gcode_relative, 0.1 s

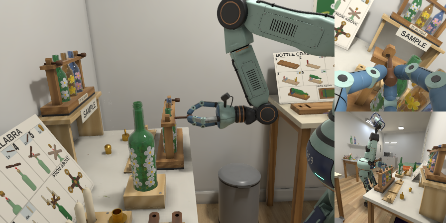R 424 -181 189, 100 -3 -2, -3 -100 -1, 12, tips 0 -13 146, 11 7 146, -13 8 146. Base. Camera 453 730 507, 6 -95 -31, -100 -4 -6

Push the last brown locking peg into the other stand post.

G91 G1 X1.7 Y0.3 Z-1.2 A0.0 B0.0 C0.2 S0.5
